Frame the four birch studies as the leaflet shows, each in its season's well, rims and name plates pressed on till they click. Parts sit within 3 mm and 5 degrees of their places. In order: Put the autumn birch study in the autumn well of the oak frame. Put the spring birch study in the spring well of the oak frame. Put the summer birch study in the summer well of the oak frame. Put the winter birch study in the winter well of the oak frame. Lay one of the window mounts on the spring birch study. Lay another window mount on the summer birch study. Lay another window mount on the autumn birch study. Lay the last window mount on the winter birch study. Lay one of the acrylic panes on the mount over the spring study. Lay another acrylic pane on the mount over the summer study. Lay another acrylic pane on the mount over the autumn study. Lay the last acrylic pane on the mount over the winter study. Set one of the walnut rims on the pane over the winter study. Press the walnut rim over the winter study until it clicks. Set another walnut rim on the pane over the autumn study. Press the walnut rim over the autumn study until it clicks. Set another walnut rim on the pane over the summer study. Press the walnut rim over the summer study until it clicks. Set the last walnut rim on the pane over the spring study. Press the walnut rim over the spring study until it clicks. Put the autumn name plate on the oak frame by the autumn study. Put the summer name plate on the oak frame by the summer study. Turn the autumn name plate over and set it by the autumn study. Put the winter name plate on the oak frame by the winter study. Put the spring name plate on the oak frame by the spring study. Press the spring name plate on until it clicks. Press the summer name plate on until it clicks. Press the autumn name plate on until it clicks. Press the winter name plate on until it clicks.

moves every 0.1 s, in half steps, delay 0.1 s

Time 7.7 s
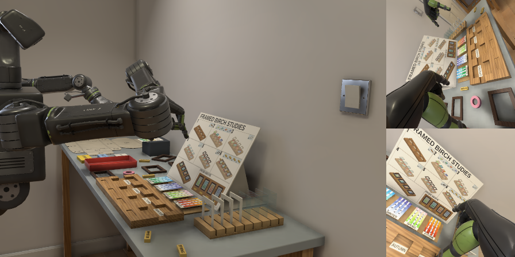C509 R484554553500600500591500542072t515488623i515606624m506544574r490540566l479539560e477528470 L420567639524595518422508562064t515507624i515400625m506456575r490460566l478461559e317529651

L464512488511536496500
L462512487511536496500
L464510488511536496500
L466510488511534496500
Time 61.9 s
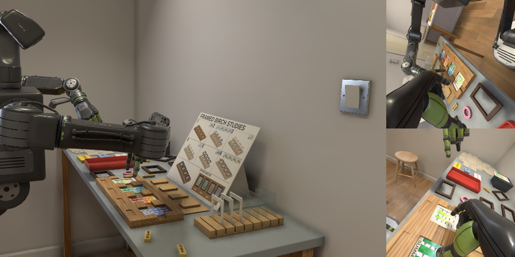C509 R449595595480598491458499591052t515501625i515593626m506543574r490540566l478539560e474550503 L405572634540591514467500594064t515507624i515400625m506456575r490460566l478461559e307524643

R555494415515500467500
R555496415515500467500
R557496416515500467500
R557498416515498467500
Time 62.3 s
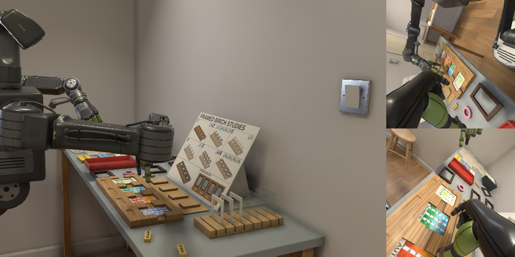C509 R462594577505600504457499590052t515501625i515593626m506543574r490540566l478539560e478546480 L405572634540591514467500594064t515507624i515400625m506456575r490460566l478461559e307524643

R558498414516498466500e483496390
R555498415518500466500e474494395
R555498415517500468500
R557500416515498467500
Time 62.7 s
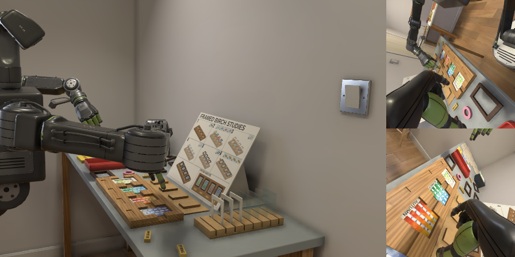C509 R476594560531594516457498590053t515501625i515593626m506543574r490540566l478539560e474546456 L405572634540591514467500594064t515507624i515400625m506456575r490460566l478461559e307524643

R557500416515500467500
R557500416515500467500
R557502416516500466500
R559502417518500466500
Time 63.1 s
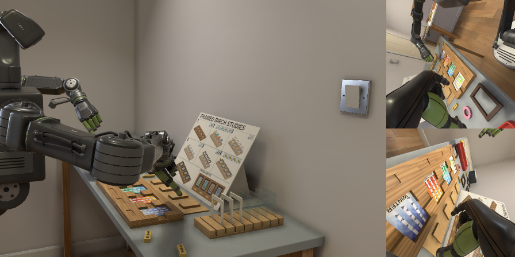C509 R489593542553581527456499590053t515501625i515593626m506543574r490540566l478539560e463546434 L405572634540591514467500594064t515507624i515400625m506456575r490460566l478461559e307524643

R558502419516498470500
R551504429513498473500
R541504444510500478500
R540506448509500480500
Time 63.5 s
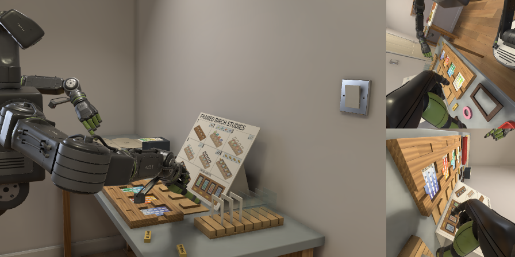C509 R501593525569562536455498589053t515501625i515593626m506543574r490540566l478539560e450545421 L405572634540590514467500594064t515507624i515400625m506456575r490460566l478461559e307524643

R540508448508500484500
R540512448507500485500
R533512458505498489500e479518488
R523510469e487518494
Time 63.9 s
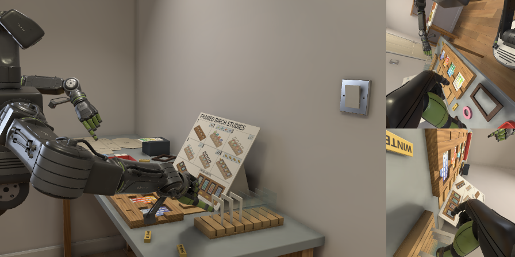C509 R510595514577551539456498590053t515501625i515593626m506543574r490540566l478539560e444546416 L405572634540590514467500594064t515507624i515400625m506456575r490460566l478461559e307524643

R512508484
R504502495501500498500
hold
hold
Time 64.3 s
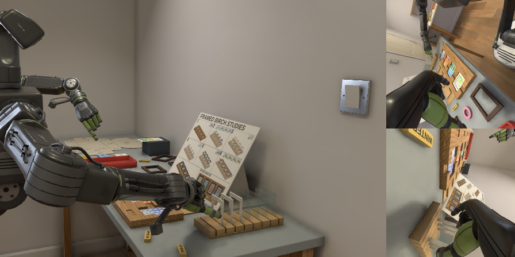C509 R514596509578548540455498589053t515501625i515593626m506543574r490540566l478539560e442549415 L405572634540590514467500594064t515507624i515400625m506456575r490460566l478461559e307524643

hold
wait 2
R501502503
hold
hold
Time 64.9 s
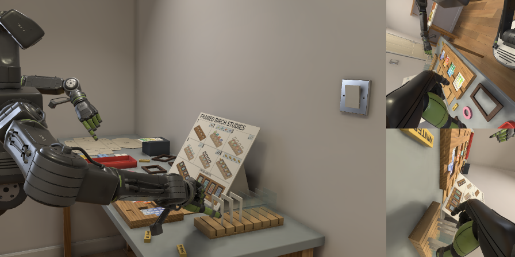C509 R514596509578548540455498589053t515501625i515593626m506543574r490540566l478539560e442549415 L405572634540590514467500594064t515507624i515400625m506456575r490460566l478461559e307524643

hold
R511504505497500501500
R522512510
R526514514
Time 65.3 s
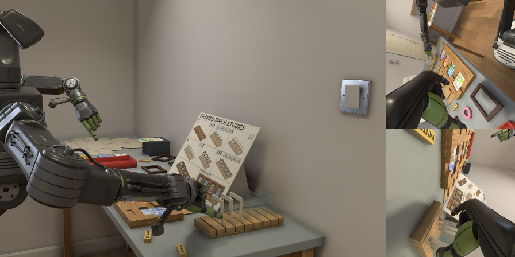C509 R516597510578549540455499589053t515501625i515593626m506543574r490540566l478539560e443549416 L404572634540590514467500594064t515507624i515400625m506456575r490460566l478461559e307524643

R524514511
R513508506
R504502502
hold
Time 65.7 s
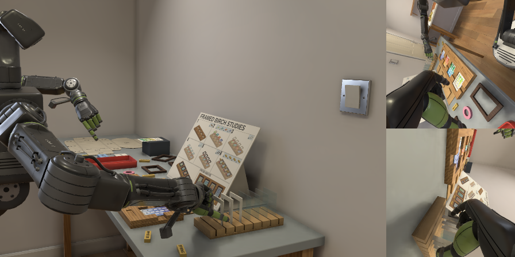C509 R520600512578549540455499589053t515501625i515593626m506543574r490540566l478539560e446553419 L405572634540591514467500594064t515507624i515400625m506456575r490460566l478461559e307524643

Rt500505500i500495500
Rt500511500i500489500
Rt500504500i500499500
Rt500503500i500497500m500500499r500501499l501500498
Rt500503500i500497500m500500497r500500497
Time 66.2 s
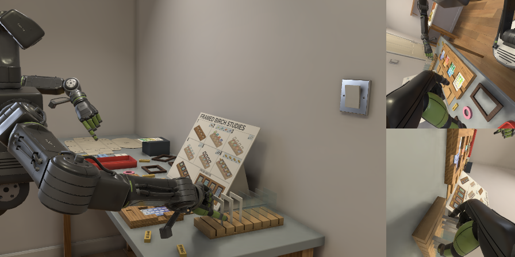C509 R519600512578549539455499589043t515507625i515588626m506543574r490540566l478539560e446553419 L405572634540591514467500594064t515507624i515400625m506456575r490460566l478461559e307524643

Rr500500497l501500497
Rt500498500i500501500m500500501r500500501l500499501
Rt500502500i500497500m500500502r500500501l500500501
Rm500500499r500501499l500500499
Rm500500497
Rt500504500i500497500r500500497l500500498
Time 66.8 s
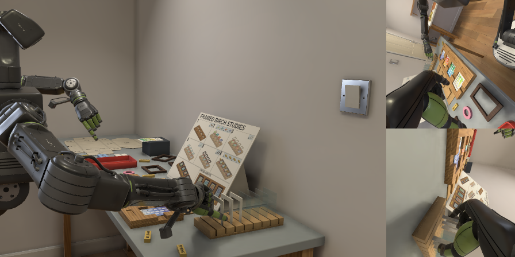C509 R519600512578549539455499589041t515508625i515585626m506543573r490540564l479539558e446553419 L405572634540591514467500594064t515507624i515400625m506456575r490460566l478461559e307524643

Rm500500498r500501498l500501498
Rm500501498
R500496500r500501499
R500484500i501496500
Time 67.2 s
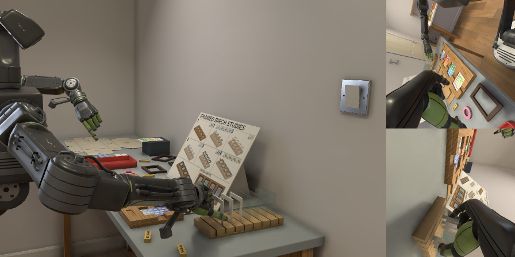C509 R519600512578549539455499589041t515509625i515585626m506544569r490541561l478540555e446553419 L405572634540591514467500594064t515507624i515400625m506456575r490460566l478461559e307524643

R499472502499500502500
R490464511497500507500
R480462524494500513500
R467474538489502519500
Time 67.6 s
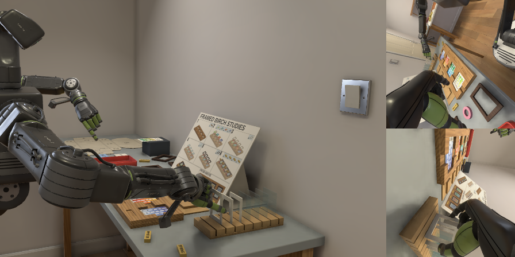C509 R518594514576552539455499589041t515508625i515584626m506544569r490541561l478540555e447550418 L405572634540591514467500594064t515507624i515400625m506456575r490460566l478461559e307524643

R459488549486502526500e531482523
R453494558485502533500
R452496559485502533500
R452498559484502534500
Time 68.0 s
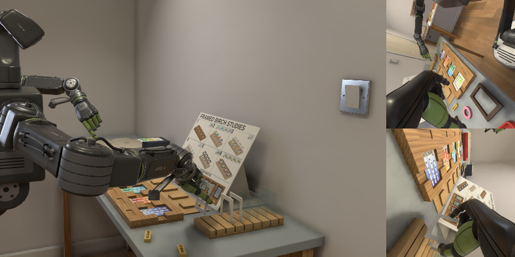C509 R508592525564570532456499590041t515508625i515584626m506544569r490541561l478540555e453547423 L405572634540591514466500594064t515507624i515400625m506456575r490460566l478461559e307524643

R453498558484502534500
R452496559483502532500
R451498559483500532500
R451498559485500533500e542494566
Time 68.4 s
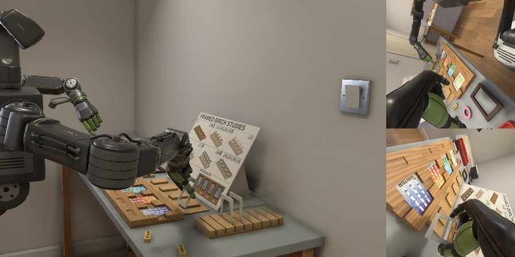C509 R497593537544587521457500590041t515508625i515584626m506544569r490541561l478540555e463547434 L405572634540591514466500594064t515507624i515400625m506456575r490460566l478461559e307524643

R452498560485502533500e540494571
R452498559485502533500e537494577
R452502559485500533500
R452502559483500532500t501504500
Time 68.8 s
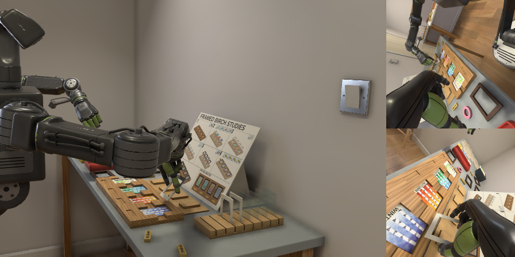C509 R486593550521597510457500590041t515508625i515584626m506544569r490541561l478540555e472546450 L405572634540591514467500594064t515507624i515400625m506456575r490460566l478461559e307523643

R453504558483502532500
R453508558485502533500
R451510557485500533500
R453510558486500531500e507508580
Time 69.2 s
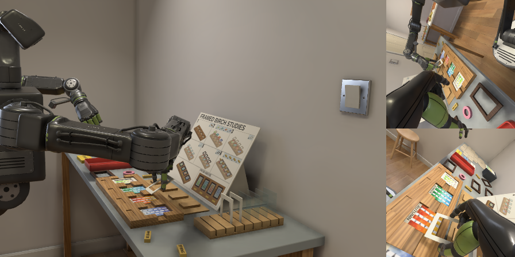C509 R474595563496600497457501590041t515509625i515584626m506544569r490541561l478540555e477548468 L405572634540591514466500594064t515507624i515400625m506456575r490460566l478461559e307524643

R453512558486502531500e502510585
R454512556484502530500e496516584
R454514551485500528500e491520577
R457516544489502524500e488522563
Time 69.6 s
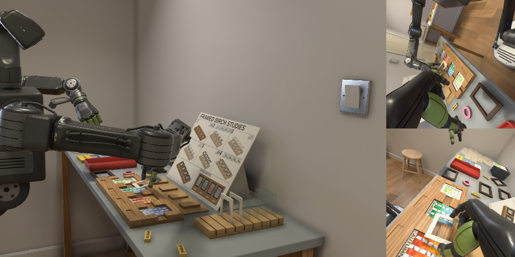C509 R463598576473595485457502590041t515509625i515584626m506544569r490541561l478540555e477550486 L405572634540591514466500594064t515507624i515400625m506456575r490460566l478461559e307524643

R462518535492502518500e488520550
R468520521
R475518511
R486510502502500501500
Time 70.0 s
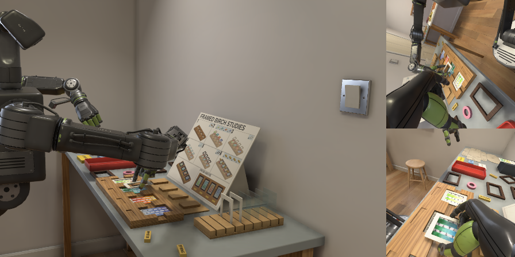C509 R455602583462590480458503591041t515509625i515584626m506544569r490541561l478540555e475555497 L405572634540591514466500594064t515507624i515400625m506456575r490460566l478461559e307524643

hold
hold
hold
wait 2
R500496496
